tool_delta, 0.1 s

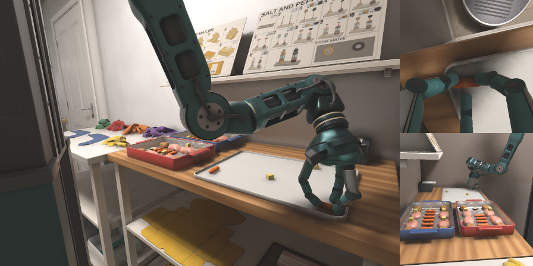R 268 244 408, -1 100 -1, -12 0 99, 30, tips 0 -23 152, 21 12 152, -20 12 152. Base. Camera 270, -1 19 98, 100 5 0

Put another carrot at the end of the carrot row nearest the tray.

R499501507500500500501t500498500i500500500m500500500 B500500500
